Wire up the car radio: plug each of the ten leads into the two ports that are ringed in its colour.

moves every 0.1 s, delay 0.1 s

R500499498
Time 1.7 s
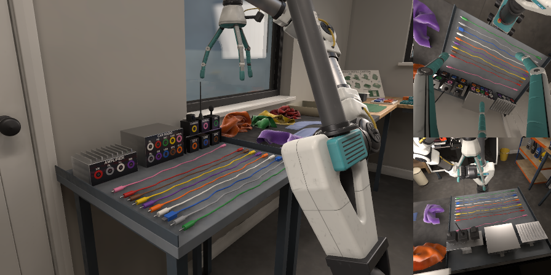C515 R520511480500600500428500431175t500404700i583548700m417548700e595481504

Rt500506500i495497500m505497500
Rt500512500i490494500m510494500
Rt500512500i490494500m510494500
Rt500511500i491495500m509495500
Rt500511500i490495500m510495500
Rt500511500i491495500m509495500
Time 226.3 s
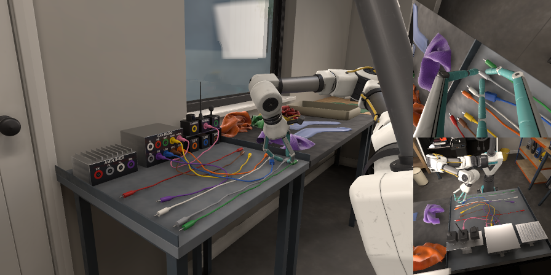C515 R572586493538581545448559438019t500483699i514507699m485507699e631518481

hold
R500503500i501503501m500503501
Ri501505501m500504501
Rt500505500i496501501m504501501
hold
Rt500505500m504501501
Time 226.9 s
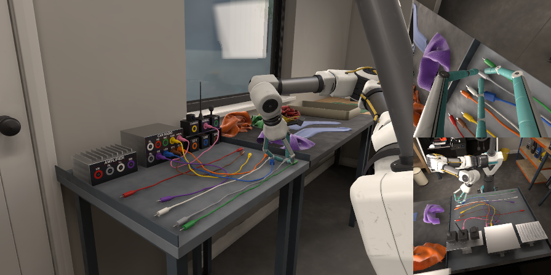C515 R572586493537581546448559438014t500486700i513504699m487504699e631518481

Rt500499500i501504501m504501501
Rt500502499i499502500m501502500
Rt500504498i496501499m503501499
hold
hold
Rt500503500
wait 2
R502481501e506493496
R505462505498501501500e513486491
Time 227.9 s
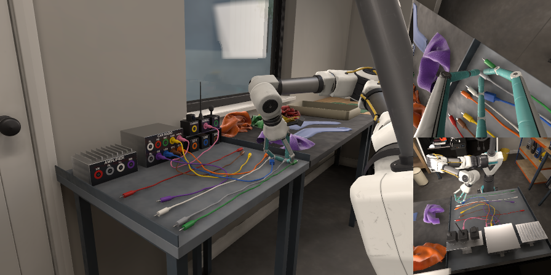C515 R572586493538581546448559438011t500487699i512504698m489504698e631518481

R515456517498502502500e526488488
R525467527497502503500e536501490
R525494528498502502500e532515497
R518513521498501502500e522524503
R509517509e510521505
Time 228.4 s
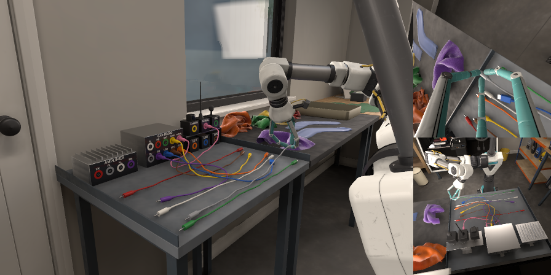C515 R579576502536584541445555437010t500489699i511505699m489505699e643519478

Re504512503
hold
hold
hold
R498503497506500495500i498499500
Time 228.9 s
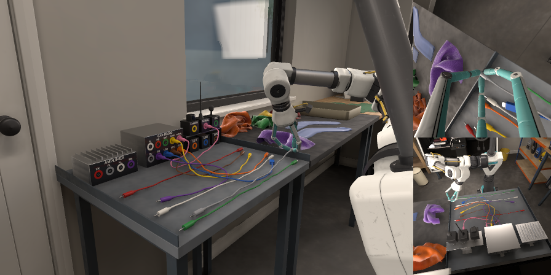C515 R581579504536584541445554437011t500489699i511505699m489505699e644521478

R495507495512500489500t500501500i499500500m501500500e472482502
R493510493516500485500t500499500i501500500m499500500e459471500
R494511493517500485500t500499500i501501500m499501500e452469497
R496511494517500485500t500500499i501502500m498502500e450471496
R497509495516500486500t500501499i502502500m497502500e450476495
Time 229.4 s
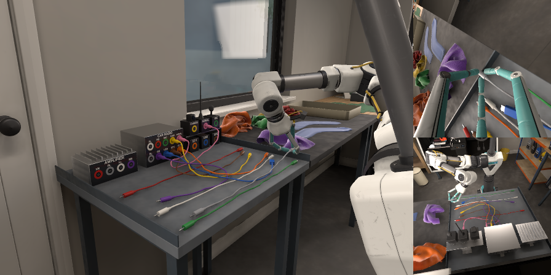C515 R580581503547570554454571447015t500484700i512505699m488505699e632512478

R498506497511500490500i501501500m498501500e463485496
R500503498506500495500t500504499
Rt500506499
Rt500502499i498500500m502500500
Ri496499500m504499500
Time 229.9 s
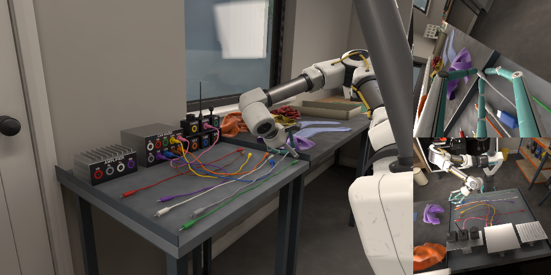C515 R580582503555554563464584459020t500481700i514507699m486506699e618505476

hold
Rt500501500i496498501m504499501
Rt500501500i496498500m504499500
Ri496498500m504498500
Rt500501500i495497500m504497500
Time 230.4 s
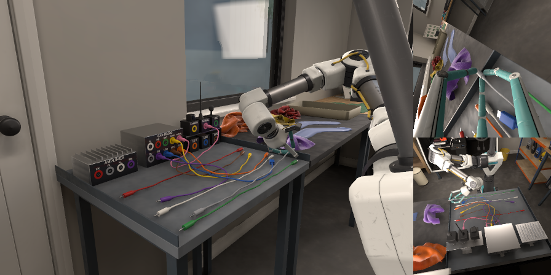C515 R580582503555554563464584459013t500480700i508504700m492505699e618506476

Rm504497500
Ri499499500m504498500
Rt500505498i496498497m504498498
Rt500509497i490495495m508496496
hold
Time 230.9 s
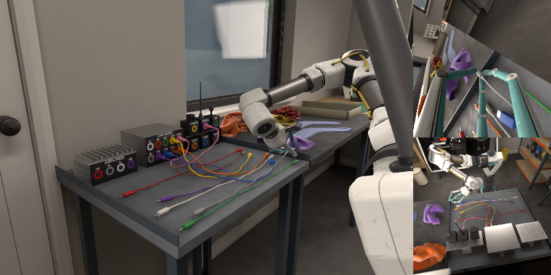C515 R580582503555554563464584459009t500479700i506503699m495503700e618506476

hold
R499499498501500499500
R499498498503500498500e489496498
R499496497504500497500e486492496
R499493497504500496500e487490495
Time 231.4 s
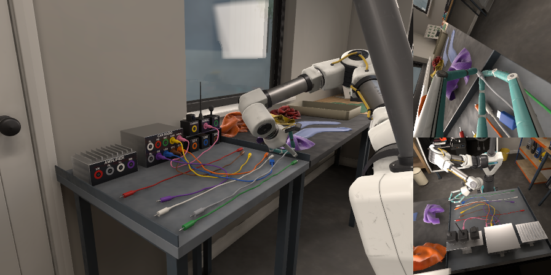C515 R579582503556552564466585461007t500481699i505503699m495503699e616504476

R500493498503500497500e491493496
R500495499
hold
hold
hold
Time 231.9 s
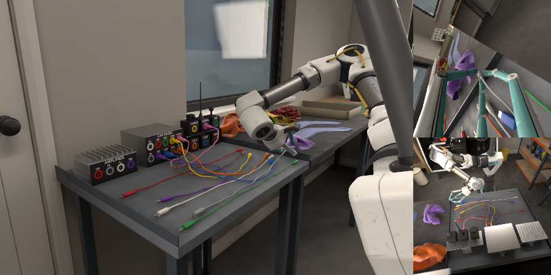C515 R579580503558548566468588464007t500481699i505503699m495503699e614502474

R490492494501493500500t500508498i490494496m510494496
R479485489501485499500t500513497i484490493m515491493
R465478483502480499500t500513496i483490492m516491492
R457476481502478499500t500513496
R451477480502478499500
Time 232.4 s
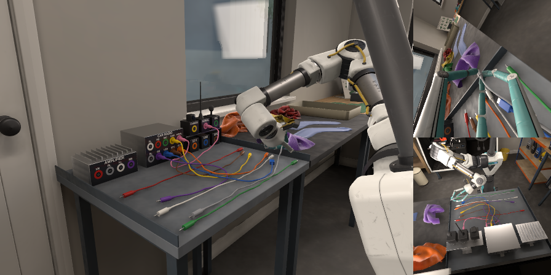C515 R569574499544547577477588460005t500482699i504503699m496502699e610497471

R449479480502478499500e478483485
R448481480502478499500e478484485
R447484480502478500500e479486486
R446486480502478500500e481489488
R446488480502478500500e483499497
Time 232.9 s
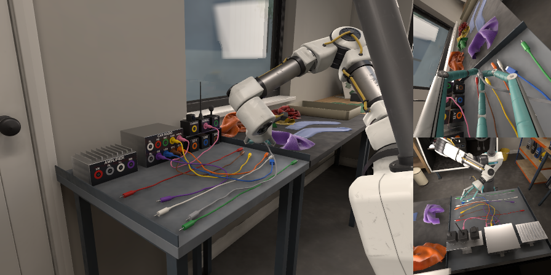C515 R546567493520544588490590457005t500482699i504503699m496502699e602490465

R446490481502477500500e484507502
R446492482502477500500
R446493482502477500500
R445495482502478501500
R445498482502478501500e486512507
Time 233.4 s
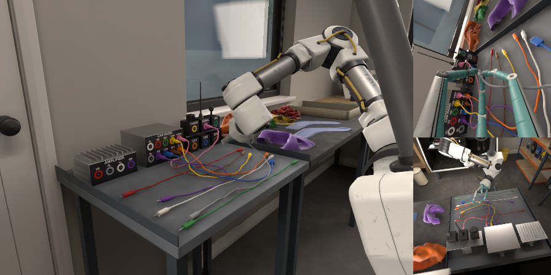C515 R521563485490542590505591459005t500482699i504503699m496502699e594490463

R445500484502478501500e487516510
R445502484502477501500e489518512
R445504485502477501500e490524516
R445506485502477501500e490525516
R446511488502477501500e490524514
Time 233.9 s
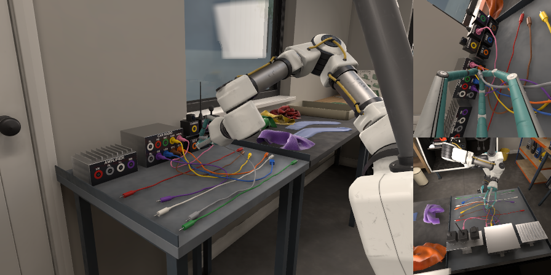C515 R494564478460539583517592465005t500482699i504503699m496502699e587495466

R447515490502477502500e491521511
R448519490502478502500e491522512
R452527494502479502500e490524512
R457532497501482502500
R468532501501488501500
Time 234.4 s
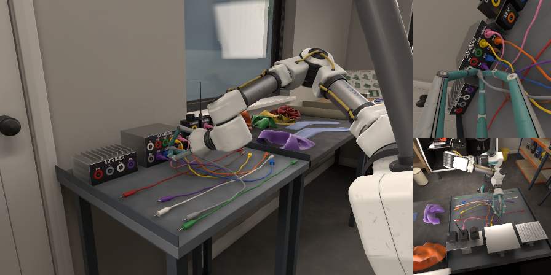C515 R470573474435536567525593474005t500482699i504503699m496502699e582505470

R479528503
R489518503
hold
R499500499500499501500
Rt500513496
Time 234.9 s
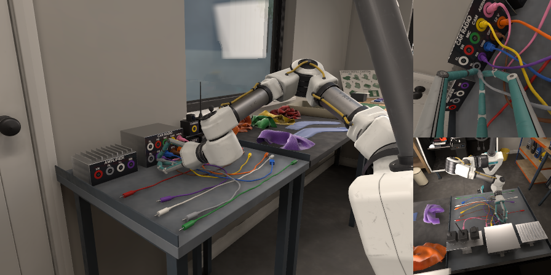C515 R462582474430535562526594477005t500482699i504503699m496502699e578512473

hold
R500500499501501500500
R495503501503505503500
R490507503505509506500e469511491
R488507504505508506500
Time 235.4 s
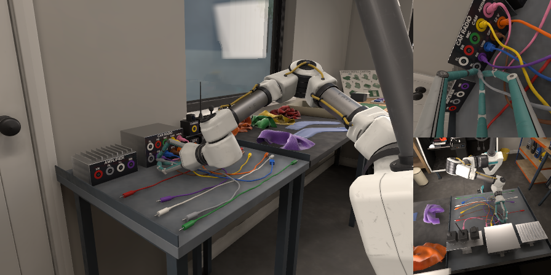C515 R461582475431533564524595478005t500482699i504503699m496502699e576513473

R490503504
R494498504
R495498504
R496499503
R496499502
